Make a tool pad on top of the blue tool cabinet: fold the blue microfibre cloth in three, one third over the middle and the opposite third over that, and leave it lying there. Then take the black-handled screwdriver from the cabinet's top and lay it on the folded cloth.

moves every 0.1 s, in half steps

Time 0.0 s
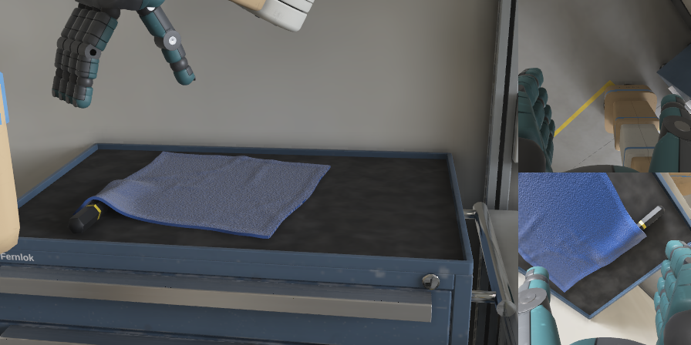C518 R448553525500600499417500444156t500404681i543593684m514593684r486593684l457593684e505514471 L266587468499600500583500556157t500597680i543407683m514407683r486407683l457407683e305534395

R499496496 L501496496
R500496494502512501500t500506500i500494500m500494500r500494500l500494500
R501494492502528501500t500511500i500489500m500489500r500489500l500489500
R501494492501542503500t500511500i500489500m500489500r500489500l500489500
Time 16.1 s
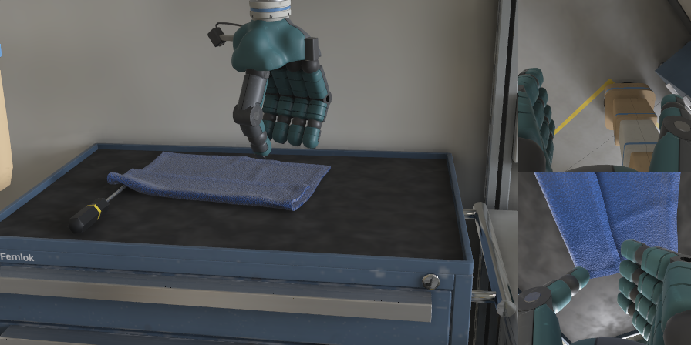C518 R503576523501600501554498584042t500464680i543532683m514532683r486532683l457532683e531481448 L266577468499600500583500556157t500597680i543407683m514407683r486407683l457407683e305523395

R516486520501424498500
R517490519501424498500
R517492519503422499500
R517494519503422499500
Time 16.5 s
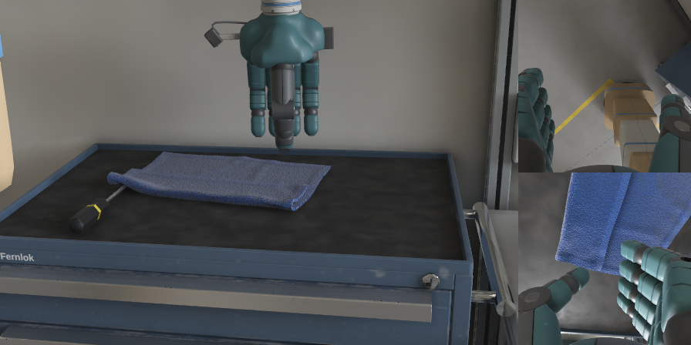C518 R507575529500600503497497600042t500464680i543532683m514532683r486532683l457532683e530483450 L266577468499600500583500556157t500597680i543407683m514407683r486407683l457407683e305523395

R517496519501424498500
R516496520501424498500
R516496520503422499500
R518494521503422499500
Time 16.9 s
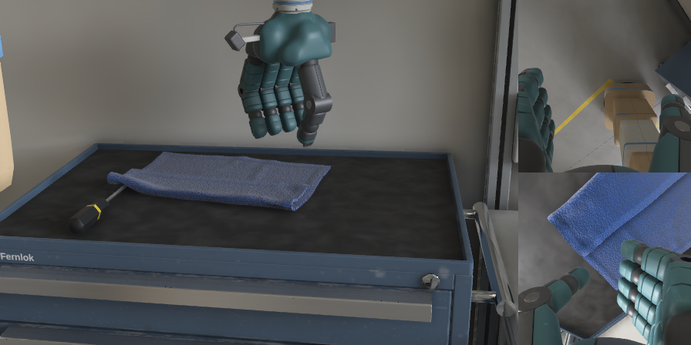C518 R510575534498600503442496581042t500464680i543532683m514532683r486532683l457532683e528488451 L266577468499600500583500556157t500597680i543407683m514407683r486407683l457407683e305523395

R517496519501424498500
R517496519501424498500
R516498520500422500500
R518500521500422500500
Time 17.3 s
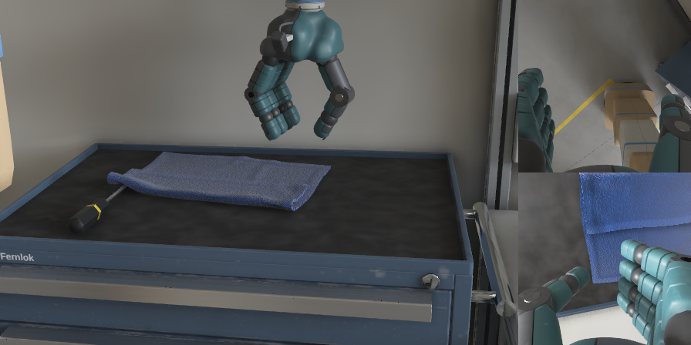C518 R514575540495600502406495535042t500464680i543532683m514532683r486532683l457532683e524494455 L266576468499600500583500556157t500597680i543407683m514407683r486407683l457407683e305523395

R516504520503424499500
R517508523503424499500
R517518523501426498500
R516530522501432498500
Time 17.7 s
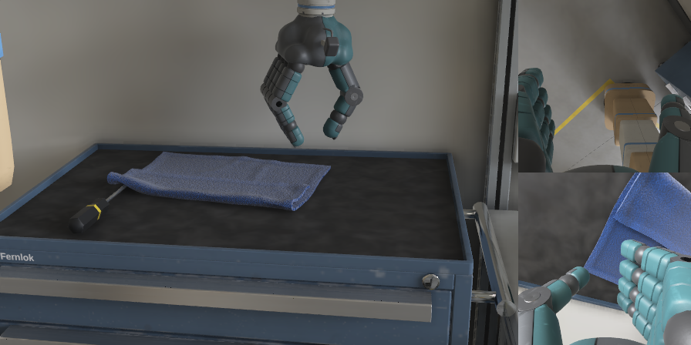C518 R518579546494600500402494479042t500464680i543532683m514532683r486532683l457532683e516500462 L266576468499600500583500556157t500597680i543407683m514407683r486407683l457407683e305523394

R514536520501446498500
R511532512501462498500
R504516501501480498500
hold
